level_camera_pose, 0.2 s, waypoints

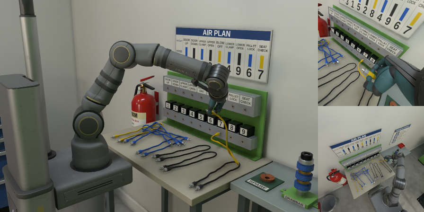R 197 355 1097, -28 93 24, 67 1 74, 0, tips 16 29 89, 15 48 92, 5 37 52. Base. Camera 1426, 0 28 96, 100 0 0
R549589524472593524567501574000t500500500i500500500m500500500 B500500500

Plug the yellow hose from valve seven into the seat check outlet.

R555589527484593533590500543000t503523483i506478481
